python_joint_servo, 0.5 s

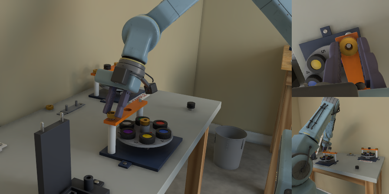R joints 0 40 38 99 -9 36 -67, 542 318 114, 5 48 -88, 100 -8 1, 21. Torso joints 506. Base. Camera 224 867 367, 39 -86 -32, -90 -43 5
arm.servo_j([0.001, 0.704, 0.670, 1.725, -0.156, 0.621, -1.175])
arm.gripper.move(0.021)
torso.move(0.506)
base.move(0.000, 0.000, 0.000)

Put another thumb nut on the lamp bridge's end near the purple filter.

arm.servo_j([-0.195, 0.678, 0.500, 1.620, -0.380, 0.872, -1.043])
arm.gripper.move(0.034)
